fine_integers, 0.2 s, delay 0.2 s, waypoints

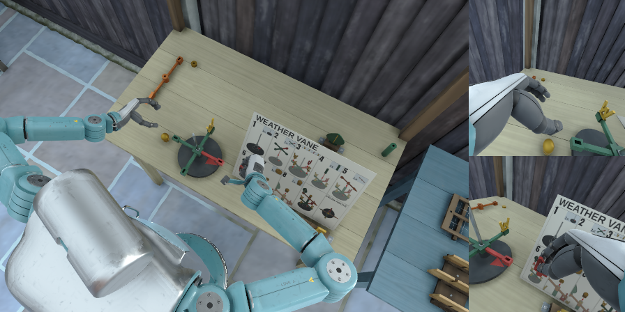R 442 -103 164, -3 38 -92, 100 3 -1, 1, tips 16 38 124, 24 55 125, 7 53 125. L 460 271 152, 38 -66 -65, -87 -50 0, 56, tips 15 -11 124, 21 -82 126, 4 -83 125. Base. Camera 116 -272 1266, 30 19 -94, 51 -86 -1
44240,-10342,16431,-19650,-20295,-3778,119,1581,3778,12414,2428,5458,12550,653,5336,12548,46042,27110,15163,21833,-12605,10095,5626,1487,-1122,12449,2126,-8238,12556,419,-8258,12549,0,0,0

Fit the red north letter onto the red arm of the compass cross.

45043,-1107,15869,-20067,-20156,-3995,0,1631,5047,11944,2283,4859,12338,575,4581,12180,45111,27046,15267,21864,-12657,10074,5647,1482,-1134,12451,2121,-8321,12549,423,-8264,12545,-2,-27,2
